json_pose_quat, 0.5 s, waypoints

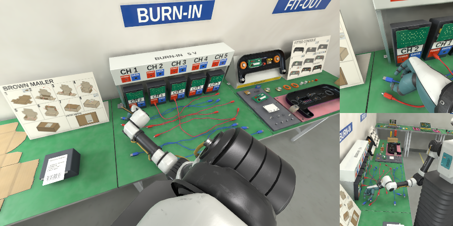R 582 -291 42, 54 34 -77, 52 -85 -1, 13, tips 15 27 124, 15 67 126, 7 44 74, -10 40 66, -22 39 60. Base. Head -49 49. Camera 54 -62 688, 42 -50 -76, -75 -66 2
{"arm": {"position": [0.582, -0.291, 0.042], "rotation": [0.096, -0.906, -0.252, -0.327], "gripper": 0.013, "thumb": [0.015, 0.027, 0.124], "index": [0.015, 0.067, 0.126], "middle": [0.007, 0.044, 0.074], "ring": [-0.010, 0.040, 0.066], "little": [-0.022, 0.039, 0.060]}, "base": [0.000, 0.000, 0.000], "head": [-0.851, 0.848]}

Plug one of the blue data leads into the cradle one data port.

{"arm": {"position": [0.595, -0.287, 0.023], "rotation": [0.092, -0.904, -0.258, -0.330], "index": [0.015, 0.067, 0.125], "middle": [0.007, 0.043, 0.074], "little": [-0.021, 0.039, 0.060]}}
